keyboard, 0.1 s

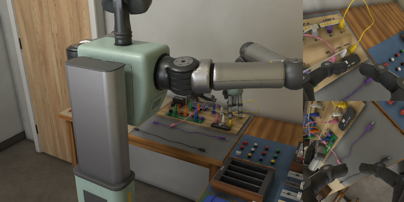R 337 618 1383, -13 88 45, 20 47 -86, 16, tips 0 -18 129, 23 103 129, 0 16 131, -23 98 133. L 302 688 1549, 78 61 12, 36 -29 -88, 16, tips 0 18 129, 23 -103 129, 0 -16 131, -23 -111 120. Base. Camera 849, -1 40 92, 100 3 0

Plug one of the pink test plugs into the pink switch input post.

R> x1 L> d7 f1 s2 ring 0 1 3
